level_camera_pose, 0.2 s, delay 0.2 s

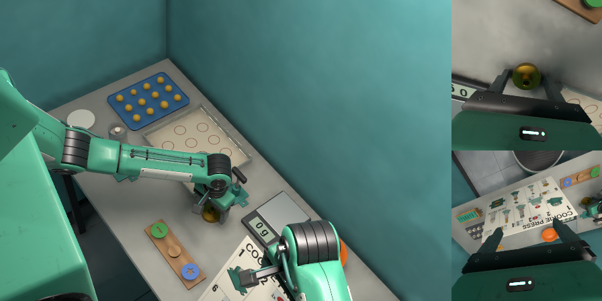R 190 884 332, 0 100 0, -49 0 87, 110. L 79 1265 716, 0 100 -1, -76 0 65, 75. Base. Camera 1281, 8 80 59, 100 -9 0
R548721333500600500451500587110 L520816429500600499424500565075 B500500500

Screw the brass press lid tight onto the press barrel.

L520816429500600499424500565035
